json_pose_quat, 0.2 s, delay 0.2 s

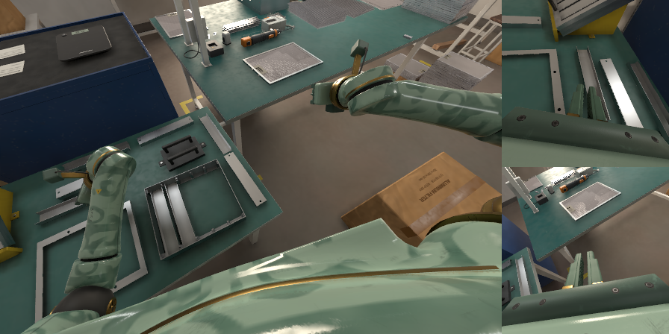R 524 -343 229, 80 -14 -58, -17 -99 0, 9. L 479 382 74, 12 77 -63, 99 -16 0, 9. Base. Head -17 59. Camera 148 -20 564, 49 -15 -86, -30 -95 0
{"right": {"position": [0.524, -0.343, 0.229], "rotation": [0.039, 0.886, -0.076, 0.456], "gripper": 0.009}, "left": {"position": [0.479, 0.382, 0.074], "rotation": [0.281, -0.687, -0.584, -0.329], "gripper": 0.009}, "base": [0.000, 0.000, 0.000], "head": [-0.302, 1.029]}

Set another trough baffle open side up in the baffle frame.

{"left": {"position": [0.502, 0.435, 0.072], "rotation": [0.325, -0.594, -0.677, -0.287], "gripper": 0.010}}
